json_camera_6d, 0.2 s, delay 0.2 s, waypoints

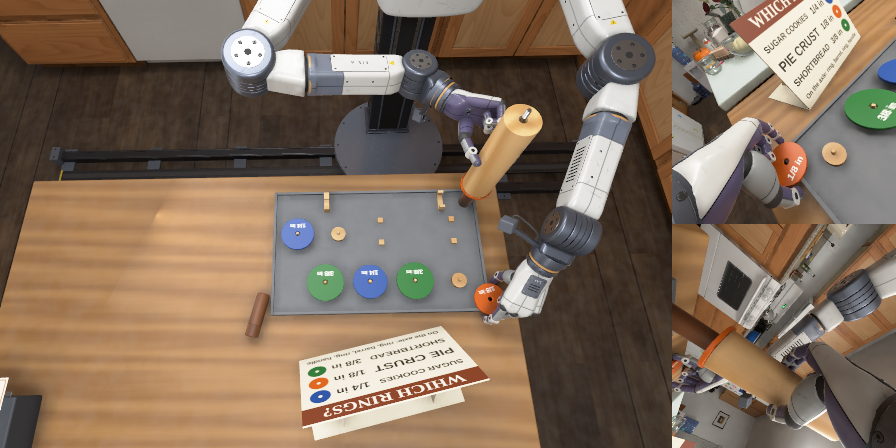R 293 -124 760, 16 92 -35, 99 -16 5, 53, tips 15 13 124, 24 81 125, 6 81 125, -10 42 56, -22 42 51. L 323 157 859, -18 30 94, 32 -89 34, 47, tips 14 -4 124, 15 -89 124, 6 -44 75, -10 -40 66, -22 -39 60. Base. Camera 880, 0 -35 -94
{"right": {"position": [0.293, -0.124, 0.760], "rotation": [0.012, 0.352, 0.936, 0.986, -0.157, 0.047], "gripper": 0.053, "thumb": [0.015, 0.013, 0.124], "index": [0.024, 0.081, 0.125], "middle": [0.006, 0.081, 0.125], "ring": [-0.010, 0.042, 0.056], "little": [-0.022, 0.042, 0.051]}, "left": {"position": [0.323, 0.157, 0.859], "rotation": [-0.930, -0.360, -0.070, 0.316, -0.885, 0.341], "gripper": 0.047, "thumb": [0.014, -0.004, 0.124], "index": [0.015, -0.089, 0.124], "middle": [0.006, -0.044, 0.075], "ring": [-0.010, -0.040, 0.066], "little": [-0.022, -0.039, 0.060]}, "base": [0.000, 0.000, 0.000]}

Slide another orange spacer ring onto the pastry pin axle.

{"right": {"position": [0.293, -0.124, 0.761], "rotation": [0.013, 0.351, 0.936, 0.986, -0.163, 0.047], "gripper": 0.039, "thumb": [0.021, 0.054, 0.112], "index": [0.022, 0.059, 0.122], "middle": [0.006, 0.062, 0.121], "ring": [-0.011, 0.043, 0.056], "little": [-0.021, 0.041, 0.052]}, "left": {"position": [0.323, 0.157, 0.859], "rotation": [-0.930, -0.360, -0.070, 0.317, -0.885, 0.341], "gripper": 0.038, "thumb": [0.015, -0.012, 0.117], "index": [0.015, -0.080, 0.115], "middle": [0.006, -0.044, 0.075], "ring": [-0.010, -0.040, 0.065], "little": [-0.022, -0.039, 0.060]}, "base": [0.000, 0.000, -0.001]}
